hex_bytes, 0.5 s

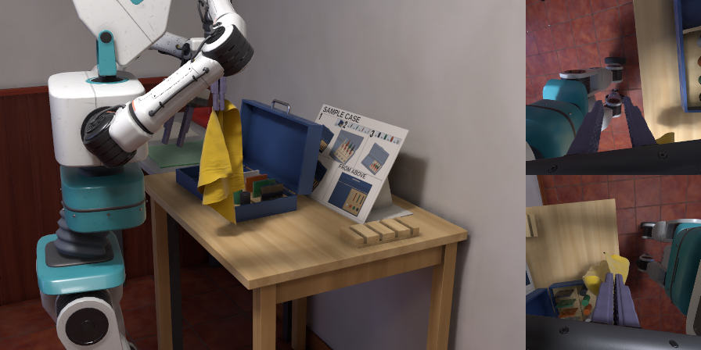R -110 360 1692, 1 100 0, -97 1 -23, 3. L -253 504 1879, -26 95 -14, 85 30 43, 34. Base. Camera 744, 0 31 95, 100 0 0

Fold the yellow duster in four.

86EB2966169769F56BFEE800800800800800800BCC800800800
